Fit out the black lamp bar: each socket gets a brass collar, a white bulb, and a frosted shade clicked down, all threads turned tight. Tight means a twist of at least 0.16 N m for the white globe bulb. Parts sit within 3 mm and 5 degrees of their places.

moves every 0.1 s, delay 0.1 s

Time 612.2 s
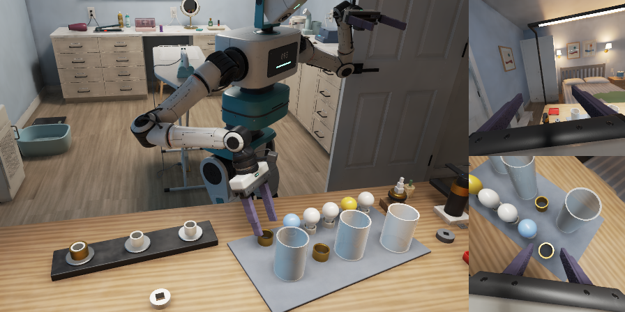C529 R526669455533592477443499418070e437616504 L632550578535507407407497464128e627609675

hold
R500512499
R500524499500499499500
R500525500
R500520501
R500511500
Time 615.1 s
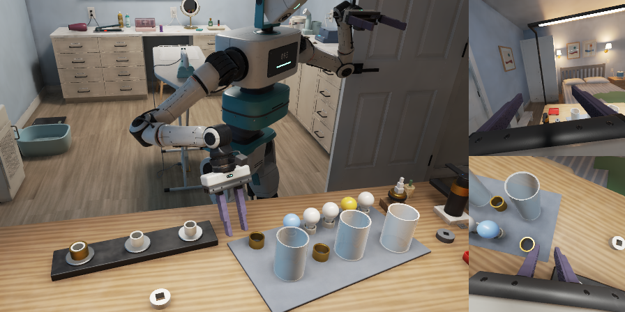C529 R505666447521591465414501450038e433622515 L632550578535507407407497464128e627609675

R529498511500513501500
R532501512500514501500
R522506508500510500500
R511511504500506500500
R504509502
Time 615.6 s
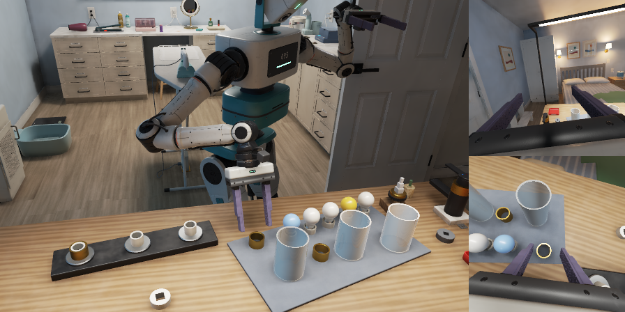C529 R518667452512591462405500468070e441621503 L632550578535507407407497464128e627609675

hold
hold
hold
R500512500500500499500
R501524499
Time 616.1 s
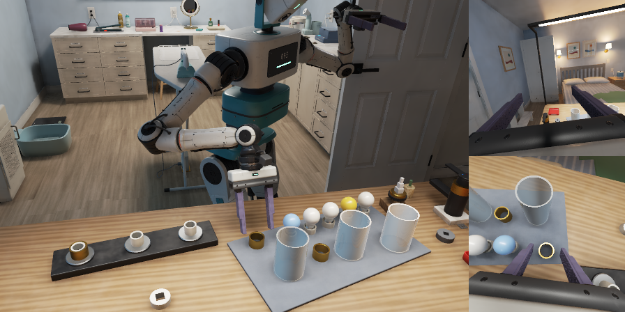C529 R519669452511592461404500471070e442622503 L632550578535507407407497464128e627609675

R501525500
R500519500
R500511500
R500504500
hold
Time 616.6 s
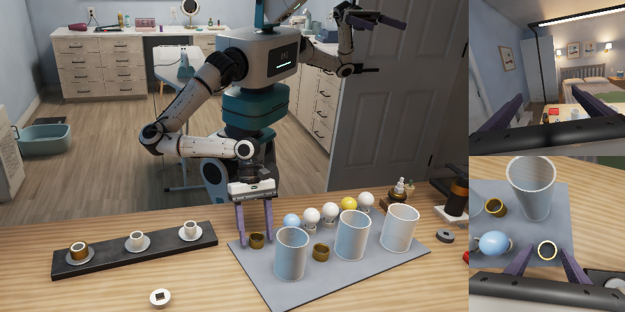C529 R519680452512591461404500471070e442625506 L632550578535507407407497464128e627609675

R500500500500500500468
hold
hold
hold
hold
hold
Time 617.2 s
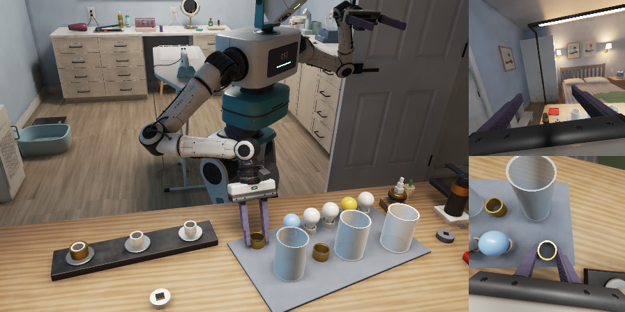C529 R519680452512591461404500471044e442625506 L632550578535507407407497464128e627609675

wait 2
R497488498500502500500
R491476495500504500500
R476475490500509500500
R461479485500514500500
R453482485500516500500
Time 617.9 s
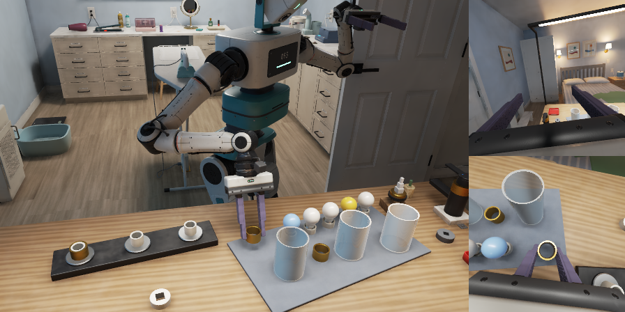C529 R514672449510591460403501478044e440623506 L632550578535507407407497464128e627609675

R450484487500516501500
R448486489500516501500
R448487492500516501500
R447487496500517501500
R447488499500517501500
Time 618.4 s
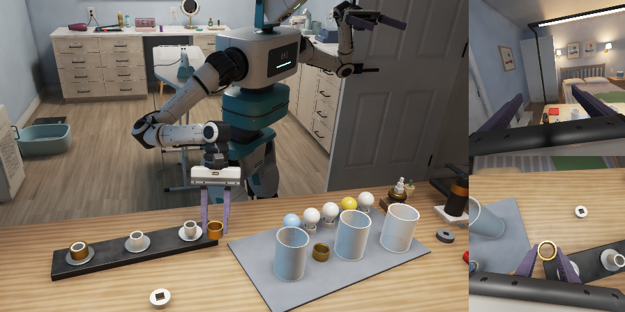C529 R487663443498592460400501507044e434624516 L632550578535507407407497464128e627609675

R447489502500516501500e485491518
R447491505500516501500e484489519
R449495508500516501500
R453499509500514501500
R464504505500510501500
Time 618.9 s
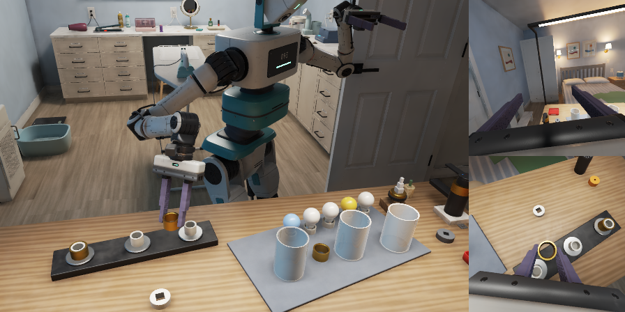C529 R458658445486592462407501538044e427622528 L632550578535507407407497464128e627609675

R476507502500506501500
R489505500
R497502500
hold
hold
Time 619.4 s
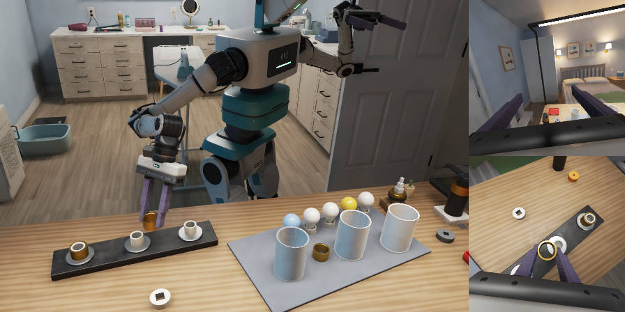C529 R446660446481591464412500547044e427623533 L632550578535507407407497464128e627609675

hold
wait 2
R488503499
R476506498
R475510498
R480513498
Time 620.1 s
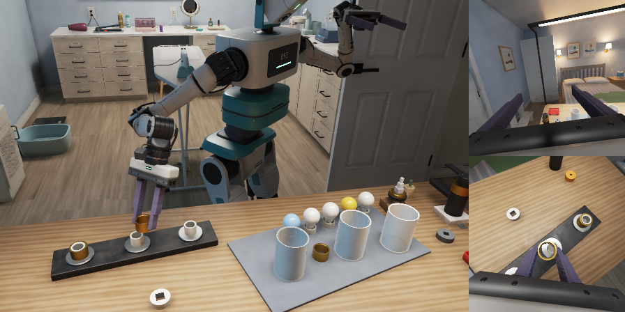C529 R440662446481592464412500547044e426623535 L632550578535507407407497464128e627609675

R489514499
R496514500
R500514500
R501514500
R500515500
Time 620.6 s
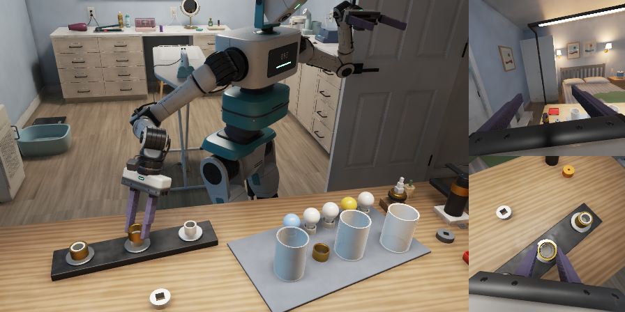C529 R436669445481591464412500547044e426625539 L632550578535507407407497464128e627609675

R500515500
R500510500
hold
hold
hold
R500501500500500500520
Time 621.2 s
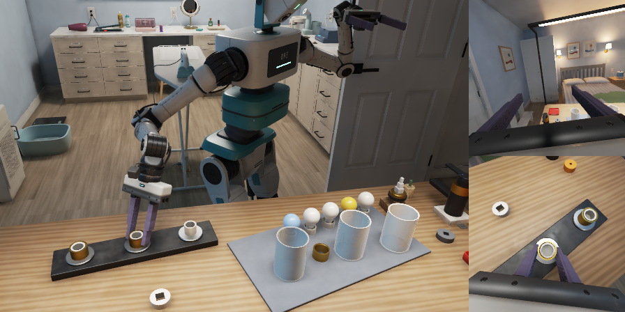C529 R436674445481591464412500547044e427626540 L632550578535507407407497464128e627609675

hold
hold
hold
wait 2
R500492500
R500480500
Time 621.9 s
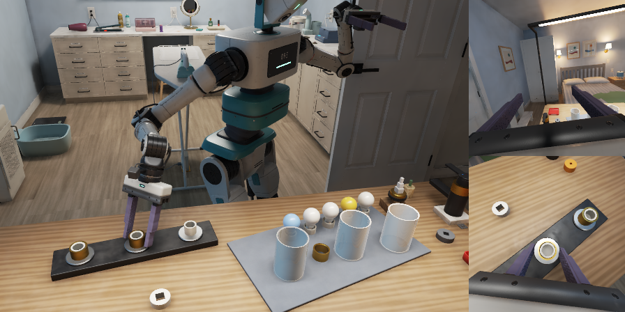C529 R436674445481591464412500547064e427626540 L632550578535507407407497464128e627609675

R501466500500499500500
R503454500501497500500
R511452499501493500496
R524457498500489500500
R537465498500487500500
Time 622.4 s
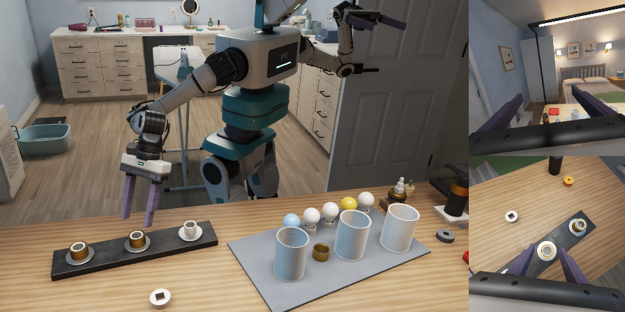C529 R438655445483592463409500542064e425621535 L632550578535507407407497464128e627609675

R546474497500487500500
R551482497500487500500
R553488497501487500500
R554491497500487499500
R555494498500487499500
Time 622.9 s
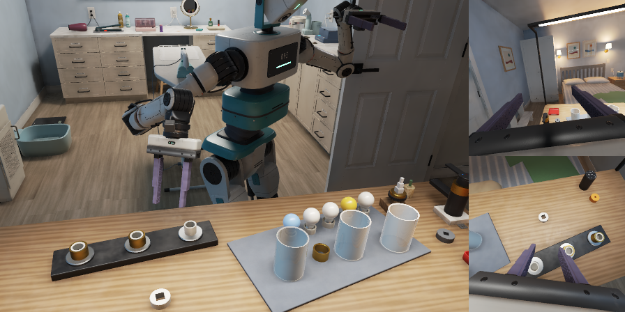C529 R463642444492591460402499518060e426616521 L632550578535507407407497464128e627609675

R555495498500487499500
R555496497500486500500e510480468
R555497497500486500500e511476468
R554499498500487499500e514475469
R555499498501487499500
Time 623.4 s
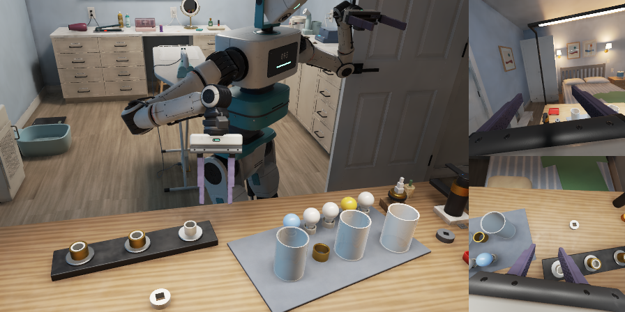C529 R494639442502591460400499493060e431606503 L632550578535507407407497464128e627609675

R555500498500486499500
R555501498500486499500
R555502498500487499500
R555503497500487498500
R555505497500486498500
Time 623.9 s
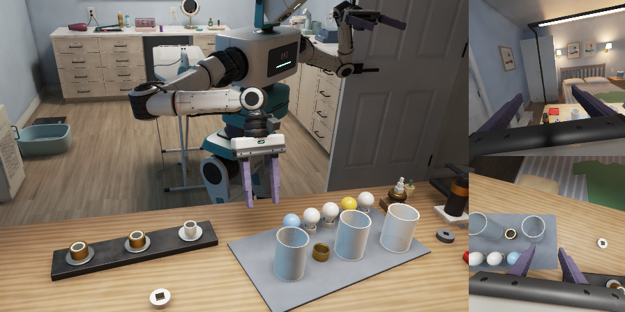C529 R524639442511592462405499468060e444586486 L632550578535507407407497464128e627609675

R554508498500486499500e539460481
R554512498500486499500e543467484
R551520499500486499500e546473487
R546528499500487499500e546477491
R535537499500488498500e543484494
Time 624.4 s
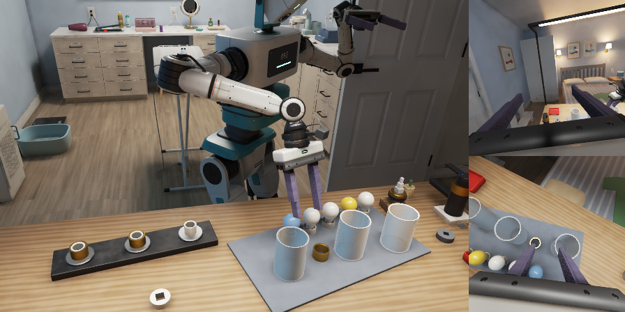C529 R553646441521592466416499445060e467564475 L632550578535507407407497464128e627609675

R520545499500489498500e537492496
R509543499500492499500e530495498
R503533499500496499500e523498499
R500520499e514498500
R499508500
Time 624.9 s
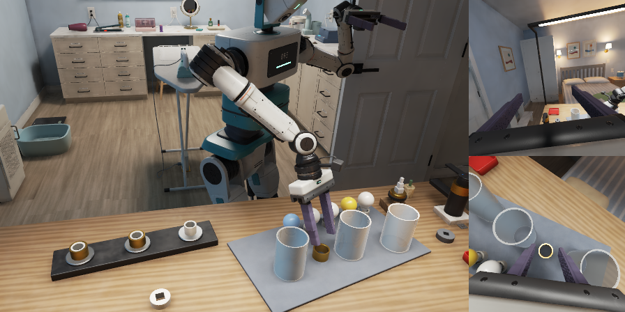C529 R563667440527592470426500432060e487559474 L632550578535507407407497464128e627609675

hold
hold
hold
R501512500
R501523501
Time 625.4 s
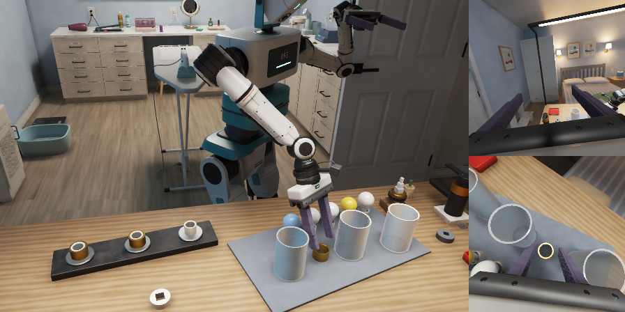C529 R563669440527591470426500432060e489558474 L632550578535507407407497464128e627609675

R500525500
R500520500
R500512500
hold
hold
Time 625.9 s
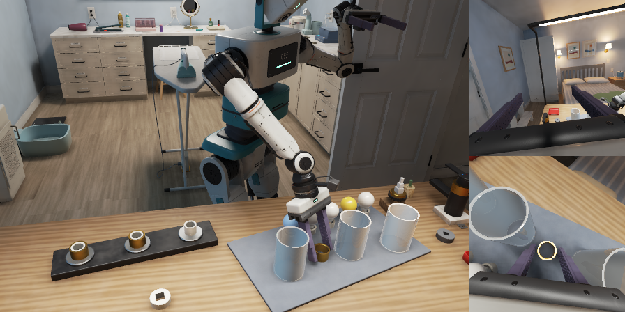C529 R563680441527592470426500432060e494564472 L632550578535507407407497464128e627609675

R500499501500499500478
hold
hold
hold
hold
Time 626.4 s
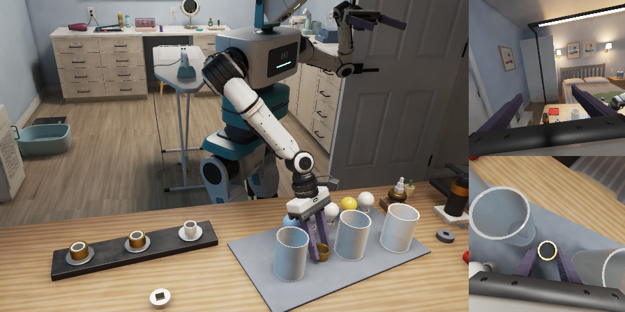C529 R563679441528592471427500432044e494564472 L632550578535507407407497464128e627609675

hold
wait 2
R500486500
R500470499500501500500
R499457500500503500500
R497451501500505500500
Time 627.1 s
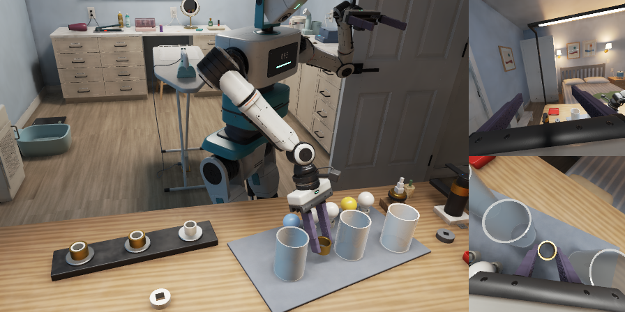C529 R563670441527591470426500433044e491560473 L632550578535507407407497464128e627609675

R488452502500511500500
R477459504500517501500
R466469507500519501500
R458478509500519501500
R452486510500520500500
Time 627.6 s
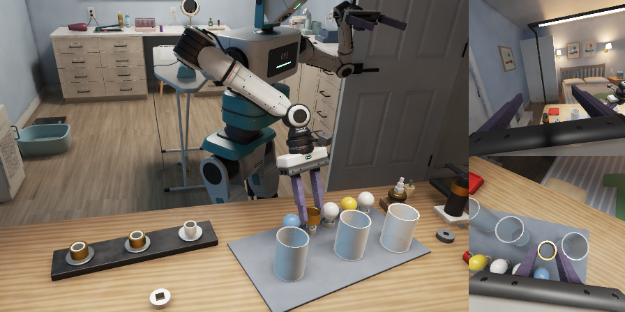C529 R552648443519591464411500454044e476550478 L632550578535507407407497464128e627609675

R450491511500520501500
R450495512500520501500
R450498512500520501500
R450500513500520501500e469503516
R449502513500520501500e478483521
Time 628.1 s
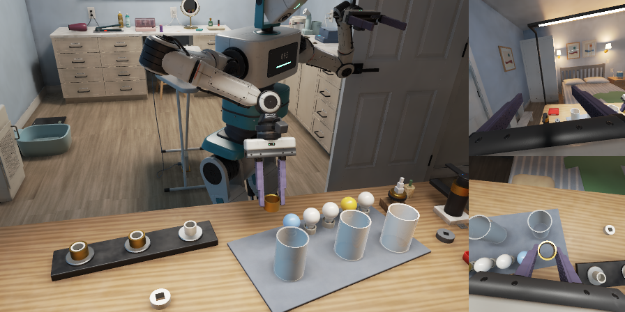C529 R525644450506591460401501489044e453556484 L632550578535507407407497465128e627609675

R448503513500520501500e485473524
R449505514500520501500e489472524
R450509514501520501500
R452514512501520501500
R457521509500519501500
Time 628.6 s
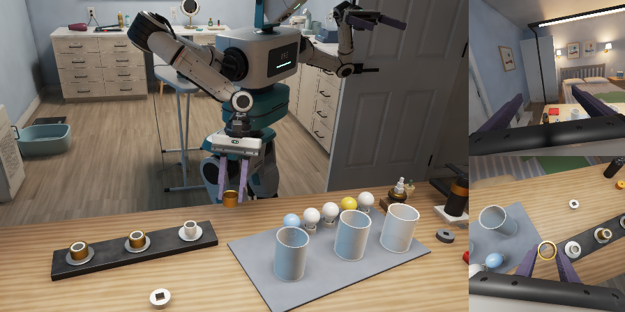C529 R497648457490592461404501526044e445544497 L632550578535507407407497464128e627609675

R463527506500517501500
R473524504500512500500
R483517500500507500500
R492508499
hold
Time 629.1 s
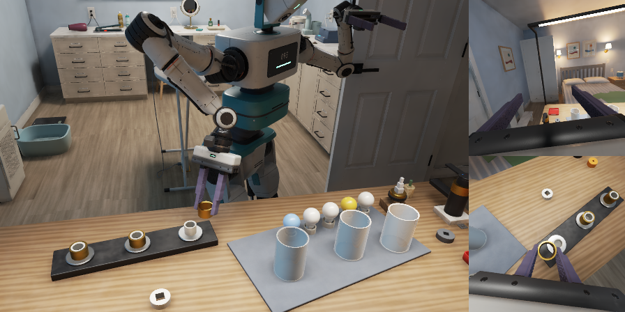C529 R482659459481591465412500548044e443544497 L632550578535507407407497464128e627609675

R500500500
R500500500500500500500
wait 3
R488502498
R477506496
R475510496
R480513497
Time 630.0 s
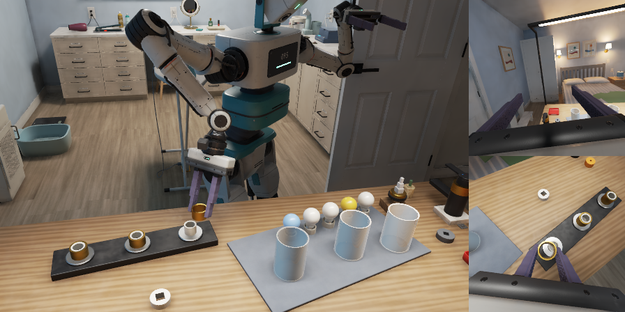C529 R477661458481592465412500548044e443543499 L632550578535507407407497464128e627609675

R489513498
R497513499
R500514500
R500515500
R500516500
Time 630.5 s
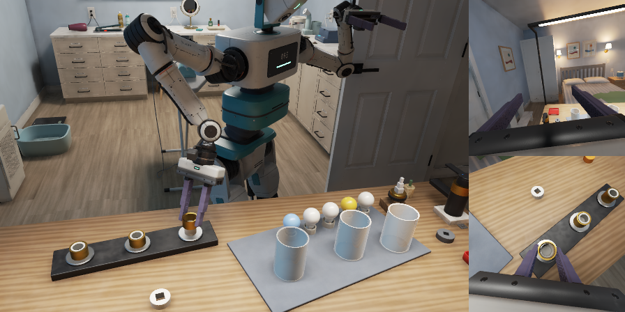C529 R471669457481591465412500548044e442548496 L632550578535507407407497464128e627609675

R500515500
R500509500
hold
hold
R500501501501500500520
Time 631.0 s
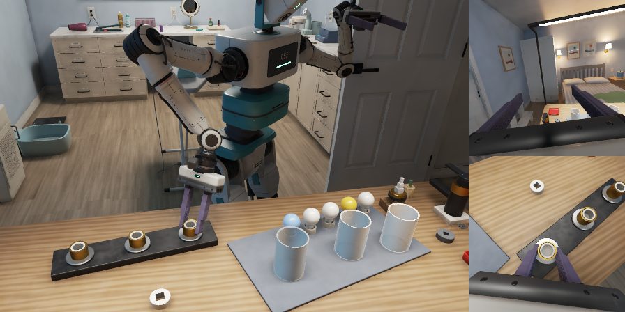C529 R471674457481591464412500548044e442552494 L632550578535507407407497464128e627609675

hold
hold
hold
hold
hold
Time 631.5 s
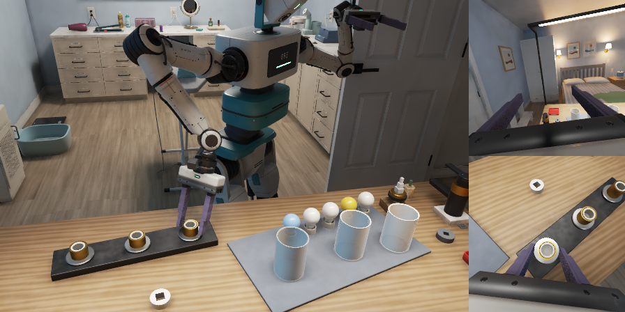C529 R471674458481592465412500548064e442552494 L632550578535507407407497464128e627609675

R500492499
R500478499e503479510
R507472501500496500506e505474512
R519477502502488500500
R530484502504483501500
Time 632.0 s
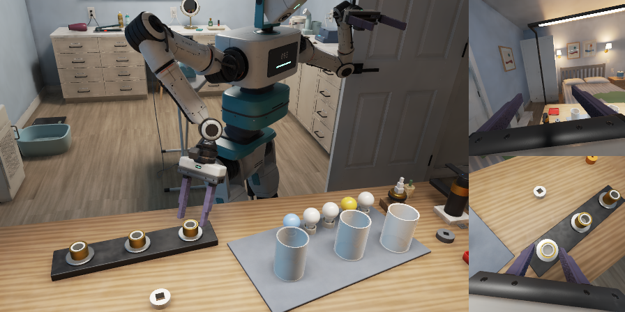C529 R474665458482592464410500544064e443545497 L632550578535507407407497464128e627609675

R534489502503481501500
R536492503502481501500
R537493503501481502500
R537493503501481502500
R537493503500481502500
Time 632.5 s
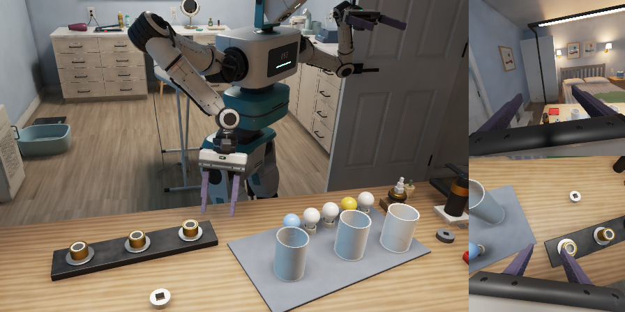C529 R493660459492593464401495509070e445544496 L632550578535507407407497464128e627609675

R536494502500481502500e506512488
R537495502500481501500e507513488
R537495503500481501500
R537494503500481502500
R537494503500481502500
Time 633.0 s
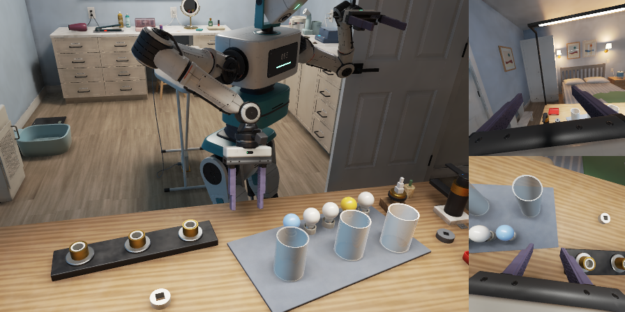C529 R513656461502593463404491473070e448552489 L632550578535507407407497464128e627609675

R536495504501482501500e505531486
R534495503502483502500e513520486
R533496502503483502500e523497488
R533496503504483502500
R535495505505482502500
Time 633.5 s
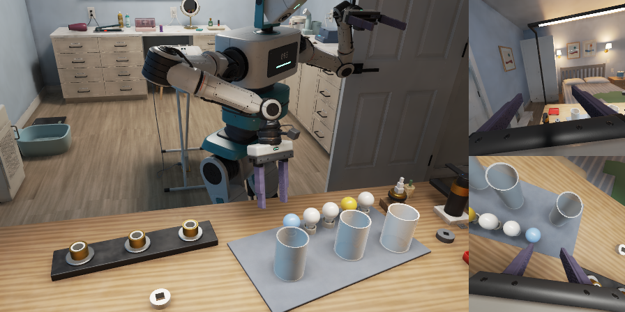C529 R532654463509595469419489442070e455562481 L632550578535507407407497464128e627609675

R534496505506482503500
R533497505507483504500
R531498505507483505500e538484497
R530499505508483505500e537489498
R528501505509484505500e536497497
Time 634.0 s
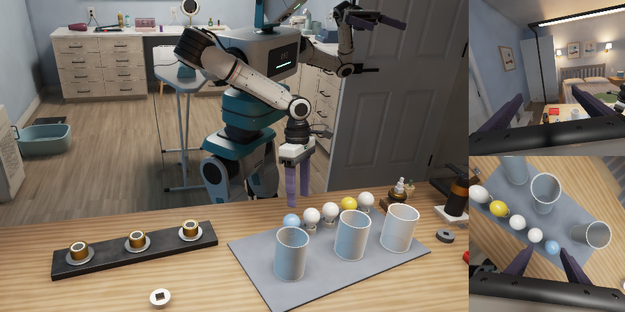C529 R550652466508598484444491418070e476550478 L632550578535507407407497464128e627609675

R524505505509485506500e535504496
R518509505508487506500e532508496
R510513504506492504500e521510496
R503513502503496502500
R499508500501498501500
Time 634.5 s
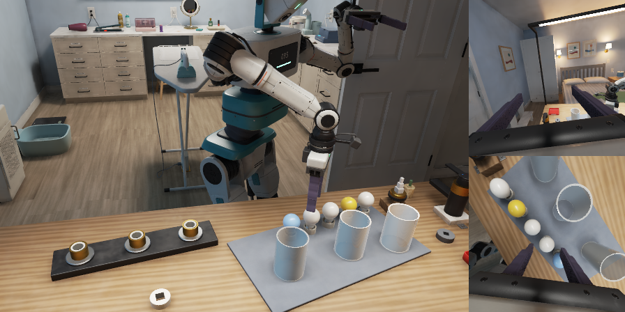C529 R560657468500600500464500407070e494552476 L632550578535507407407497464128e627609675

hold
hold
R500509500
R500519500
R500525499
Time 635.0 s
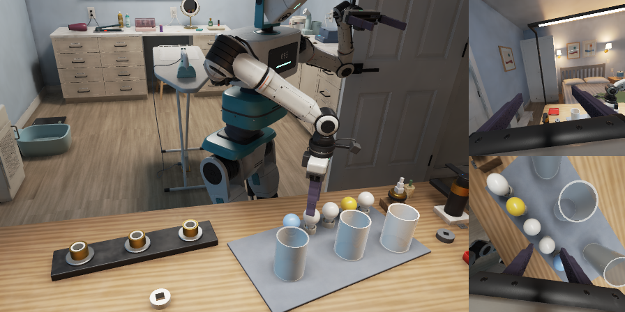C529 R560661468500600500465500406070e496553476 L632550578535507407407497464128e627609675

R500527499
R500523500
R500516500
R500508500
hold
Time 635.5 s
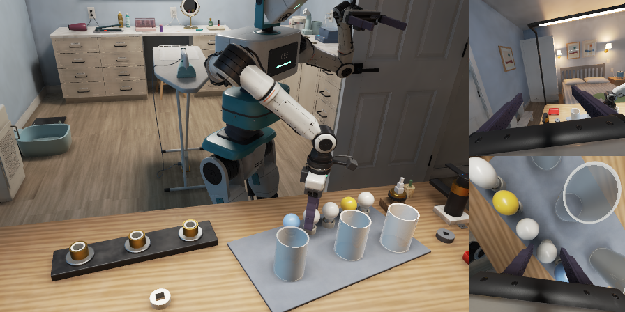C529 R560672468500600500465500406070e501558474 L632550578535507407407497464128e627609675

hold
R500499500500500499474
hold
hold
hold
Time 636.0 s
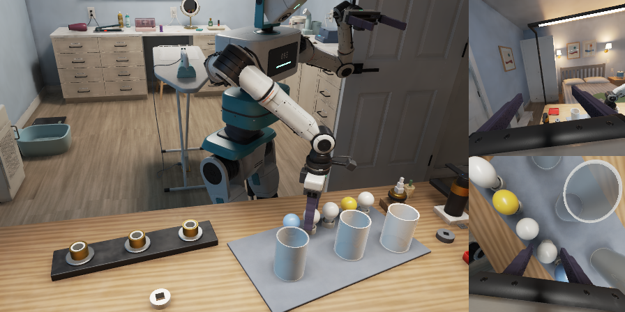C529 R560672468501600500465500406070e501559474 L632550578535507407407497464128e627609675

hold
hold
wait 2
R500486500
R500471499499499500500
R499463496494497496500e477482504
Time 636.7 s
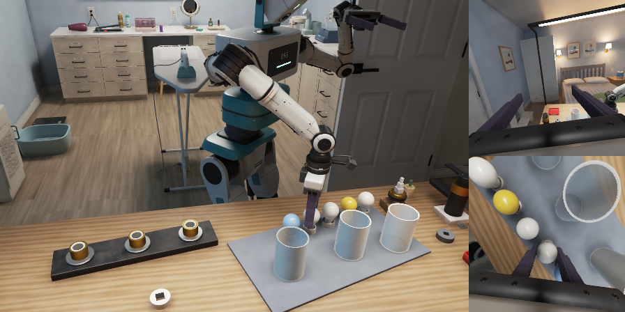C529 R560670468501600500465500406049e500557474 L632550578535507407407497464128e627609675

R496462491489495493500e466482505
R488463484487493492500e459484507
R480466477486491494500e453490508
R471471472485491496500e447501508
R463476469485491499500
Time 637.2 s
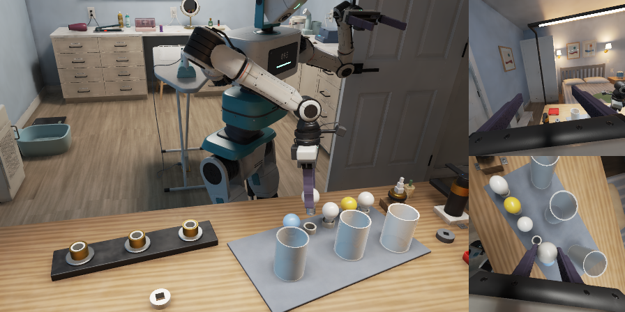C529 R555650461513597481475485404049e480549478 L632550578535507407407497465128e627609675

R459481470487491502500
R458485472490492504500e448536510
R463490478493494505500e459544508
R470495484496495506500e474525508
R474497487497495506500e485492511
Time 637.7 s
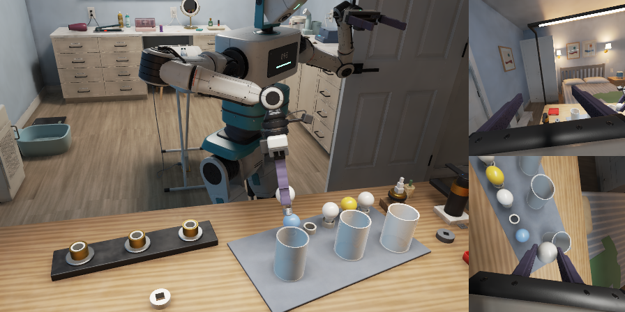C529 R535640446517592463490465407049e450565483 L632550578535507407407497465128e627609675

R473496487497496506500e490473514
R464495485498495506500
R453494481498493508500
R447494479498492509500
R445496481498491509500
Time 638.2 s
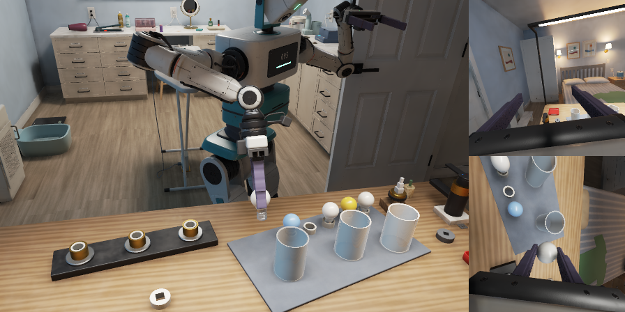C529 R516637438511591460505459409049e443553493 L632550578535507407407497464128e627609675

R446497483499491510500
R445497484499491510500
R445497486499492510500
R445498488500492510500
R445498489501491510500
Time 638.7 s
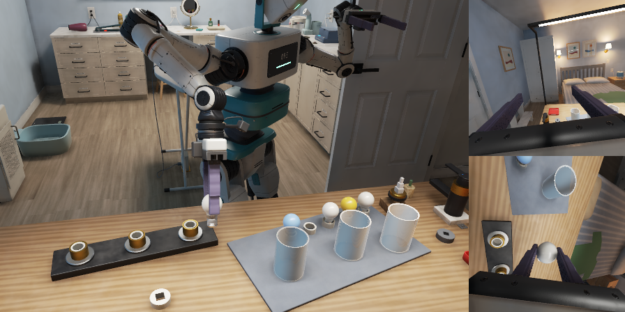C529 R486635428502591459528460413049e437542505 L632550578535507407407497464128e627609675

R444499490501491510500
R444499492501491510500
R444500494501491510500
R444500496502491509500
R444501497503491509500
